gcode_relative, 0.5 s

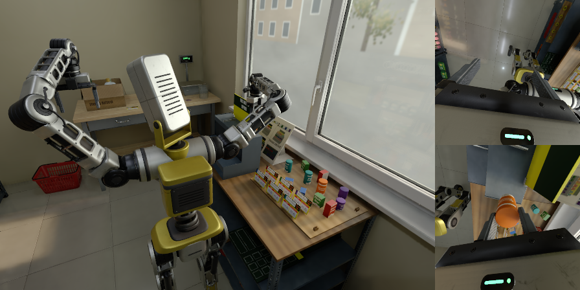R 324 -539 390, 0 -1 -100, 42 -91 1, 45. L 271 298 584, 0 0 -100, 0 -100 0, 110. Base. Camera -719 172 874, 80 -37 -48, -42 -91 0

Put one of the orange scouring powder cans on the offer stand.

T1 G91 G1 X88.8 Y110.2 Z0.0 A0.2 B0.3 C44.4 S33.8
